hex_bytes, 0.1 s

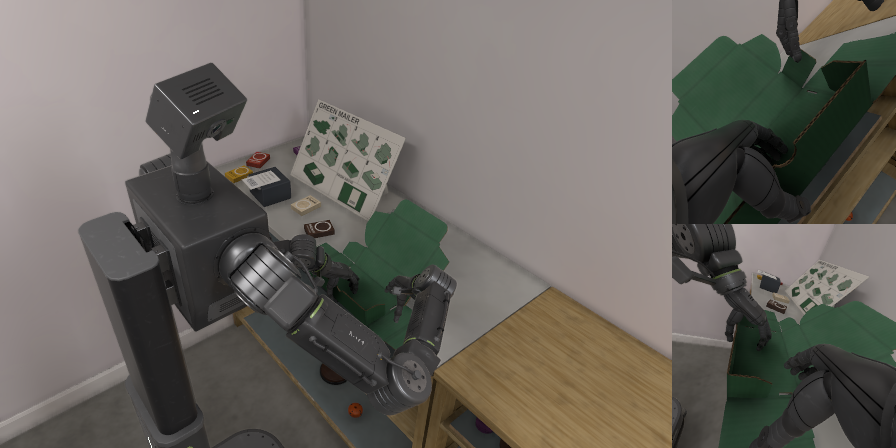R 147 972 978, -32 95 1, -11 -5 99, 81, tips 13 -10 103, 18 89 104, 4 89 105, -11 90 102, -24 88 86. L 20 1039 1085, 6 100 -3, -91 4 -42, 55, tips 13 -5 104, 18 -73 106, 3 -73 105, -10 -74 102, -24 -76 91. Base. Camera 1053, 0 59 81, 100 0 0

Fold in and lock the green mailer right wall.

7DC79280C7BF8988B20008008008008008008008008008008008008008008008008038037FE8008008004ED800800800800800800800800800800800800800800800800800800
